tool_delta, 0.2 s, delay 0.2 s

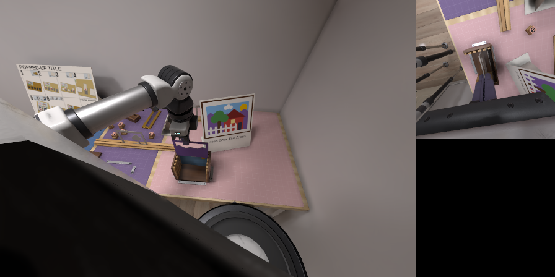R -78 413 317, 0 100 -1, 10 1 100, 1. Base. Head 28 51. Camera 626, 0 78 62, 100 0 0

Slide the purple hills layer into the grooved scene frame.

R500499550500500500499 B500500500
